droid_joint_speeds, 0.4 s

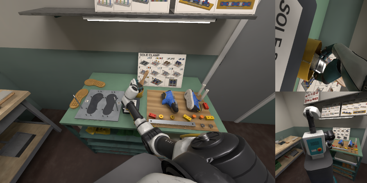R joints 25 2 69 -50 -45 -12, 610 -378 90, 16 -85 -50, 98 19 0, 45, tips 15 16 124, 23 76 126, 6 76 125, -10 43 56, -22 42 51. Torso joints 415. Base. Head -30 45. Camera 66 -44 670, 61 -35 -71, -50 -87 0

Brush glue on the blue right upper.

[0.05, -0.02, 0.29, 0.20, -0.23, -0.33, 0.68, 0.000, 0.000, 0.000, 0.000, 0.000, 0.000, 0.000, 0.000, 0.000, 0.000, 0.000, 0.000, 0.000, 0.000, 0.000, 0.000, 0.000, 0.000, 0.000, 0.00, 0.00]
